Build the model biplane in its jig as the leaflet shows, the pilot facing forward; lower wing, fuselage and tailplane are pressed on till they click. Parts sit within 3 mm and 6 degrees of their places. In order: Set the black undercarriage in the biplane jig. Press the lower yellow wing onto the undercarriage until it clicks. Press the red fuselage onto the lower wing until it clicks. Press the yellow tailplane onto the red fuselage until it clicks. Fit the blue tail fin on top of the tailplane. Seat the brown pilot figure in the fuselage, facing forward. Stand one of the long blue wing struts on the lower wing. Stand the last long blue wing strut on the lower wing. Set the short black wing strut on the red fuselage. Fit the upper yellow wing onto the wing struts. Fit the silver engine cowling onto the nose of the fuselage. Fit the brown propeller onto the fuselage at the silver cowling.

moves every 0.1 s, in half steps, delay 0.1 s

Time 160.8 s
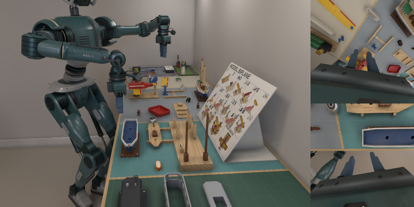C520 R472600505500600500534500406047e399530487 L512572659499600500550500413026e477535722

B514482581
B514482582
B514483582
B514483581
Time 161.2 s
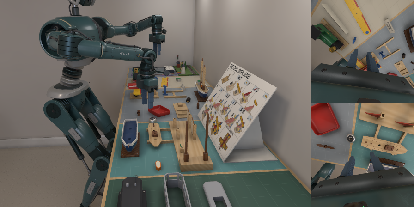C520 R497600517500600500553500415047e425530484 L503572677499600500568500426026e458535730

B514483579
B514483577
B513484573
B512485569
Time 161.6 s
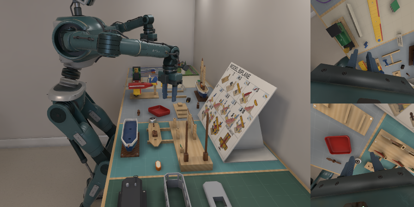C520 R521600537500600500572500431047e460530488 L489572693499600500583500444026e433535734

B511486564
B510487558
B509488552
B507490545
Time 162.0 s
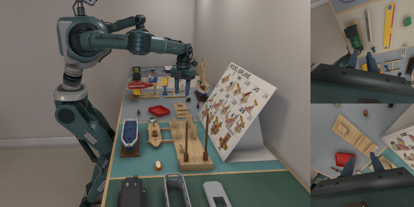C520 R538600558500600500585500447047e491530499 L474572704499600500593500463026e407535732

B506492538
B505493530
B504495522
B502497514
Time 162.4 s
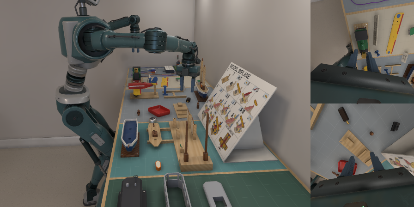C520 R543600568500600500589500455047e501530505 L466572708499600499596500471026e399535730

B501499506
hold
hold
hold
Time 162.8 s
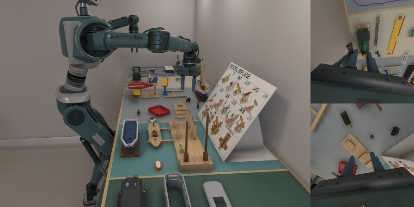C520 R544600570500600500590500456047e504530507 L465572709499600500596501473026e396535729

hold
R508506501
R520516503
R535530503500498500500
R546540505
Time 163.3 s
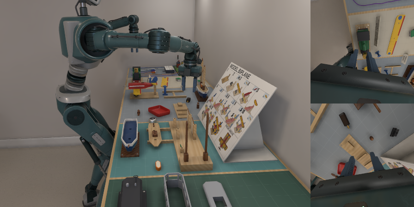C520 R547603570500600500590500456047e506532509 L465572708499600500596501473026e396535729

R550542507
R548538506502498499500
R535528503
R521516501
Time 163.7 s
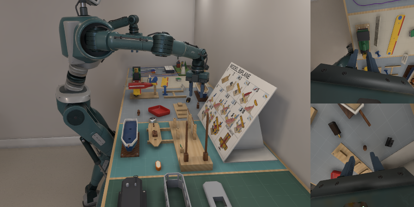C520 R557611572500600500591500458047e509537517 L465572709499600500596501473026e396535729

R508508501
hold
hold
hold
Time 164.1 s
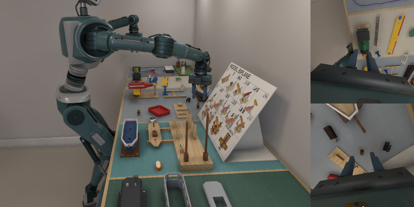C520 R559613572500600500591500458047e509537518 L465572708499600500596501473026e396535729

hold
R499510498497500500480
R496524498
R497540500
R500548500500502500500
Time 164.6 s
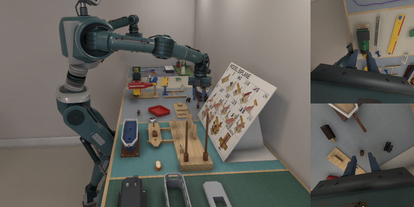C520 R559616572500600499591499458031e509538518 L465572709499600500596501473026e396535729

R500540500e503512510
R500526500
R500510500
hold
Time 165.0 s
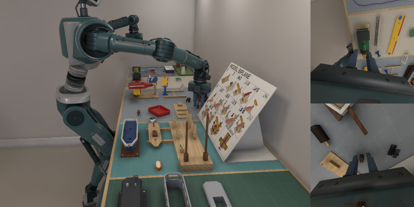C520 R559624572500600499590499457027e510541520 L465572709499600500596501473026e396536729

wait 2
R500502500
R500504500
R500508500
R500508500
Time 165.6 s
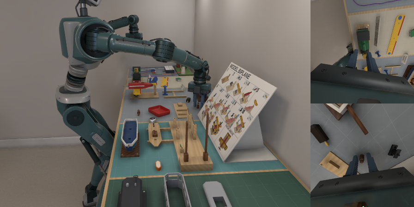C520 R559624572500600499590499457027e510542520 L465572708499600500596501473026e396535729

R500508500
R500508500
R500508500
R500500500
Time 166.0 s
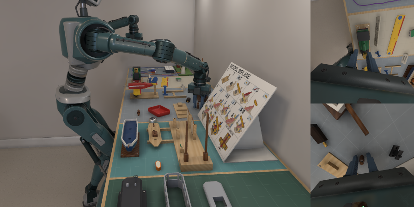C520 R559626571500600499590499457027e510543521 L465572708499600500596501473026e396535729

hold
hold
hold
hold
hold
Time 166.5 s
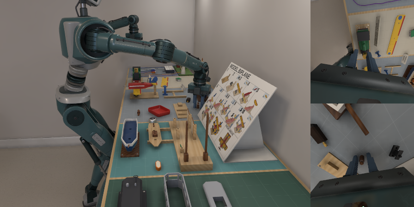C520 R559626571500600499590499457027e510543520 L465572708499600500596501473026e396535729

R500484500
R500470500500500500495
R500476500
R500492500500500500495
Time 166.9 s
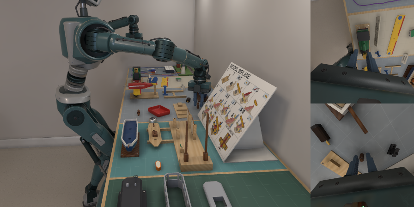C520 R559622571501600499590499457022e509541519 L465572708499600500596501473026e396535729

R500500500500500500495
R500500500500500500495
R500500500500500500495
R500500500500500500496
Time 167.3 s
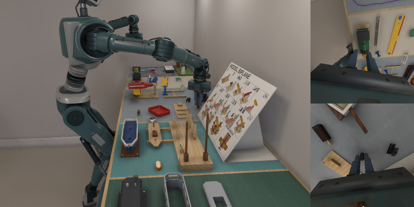C520 R559621571501600499590499457014e509541519 L465572708499600500596501473026e396535729

hold
R500500500500500500496
R500500500500500500505
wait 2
R500484500
R497466502500496500500
R482442513500482500500
R465428524500466500500
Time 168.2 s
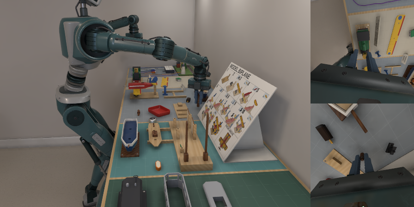C520 R558618572501600499591499458013e509539518 L465572708499600500596501473026e396535729

R449430536501450502500e498462487
R439440542501438502500e498464494
R434450545501432502500
R434458545501432502500
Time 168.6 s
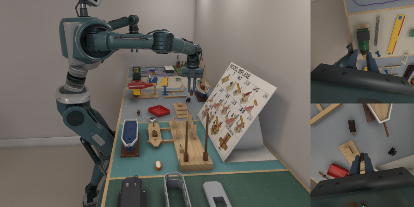C520 R548603579501600499600499492013e509532515 L465572709499600500596501473026e396536729

R432466547501432502500
R434470548501432502500
R435474547501432502500
R435476547501432502500e508482527
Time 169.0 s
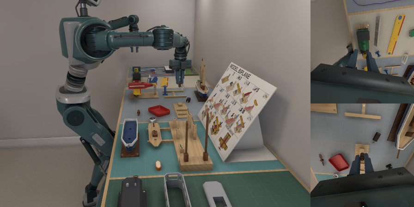C520 R531595590501600500587499549013e510528518 L465572708499600500596501473026e396535729

R434478545500434500500
R434482545500434500500
R435484547501432502500
R435486547501432502500
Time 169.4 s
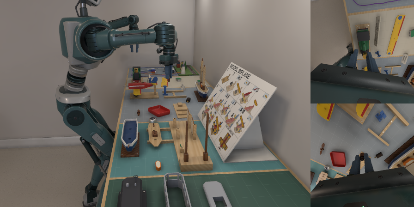C520 R518591599501600500557500582013e511526524 L465572709499600500596501473026e396535729

R432490547501434502500e508492547
R432492547501434502500e507490552
R435496547501432502500e507498555
R435500547501432502500e505500559
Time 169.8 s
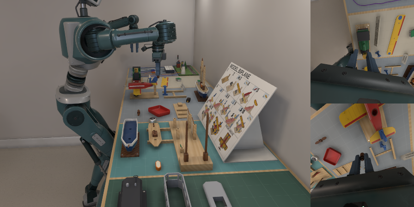C520 R504588609501600500510500600013e513524534 L465572709499600500596501473026e396535729

R435508547501434502500
R437514546501434502500
R443526541501440502500
R453538534501450502500
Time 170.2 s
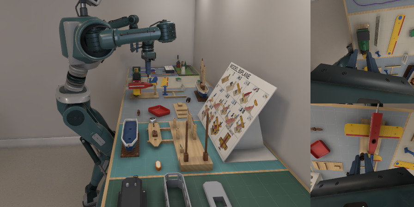C520 R489590620500600500459500591013e514525548 L465572709499600500596501473026e396535729

R470538520500470500500
R486530508500488500500
R497516502
hold
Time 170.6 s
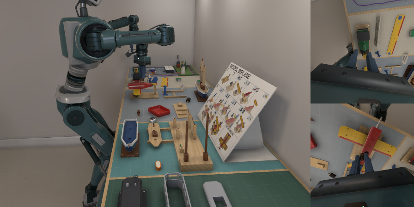C520 R482597625500600500438500578013e513530556 L465572709499600500596501473026e396535729

hold
hold
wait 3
R499504508502500499500
R499506516503500500500
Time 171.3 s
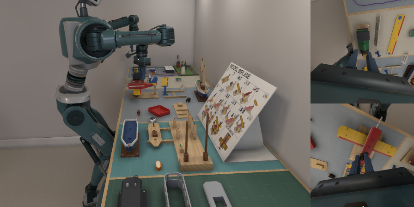C520 R482598625500600500438500578013e513531556 L465572708499600500596501473026e396535729

R499506518503502500500
R499504516
R500504507
hold
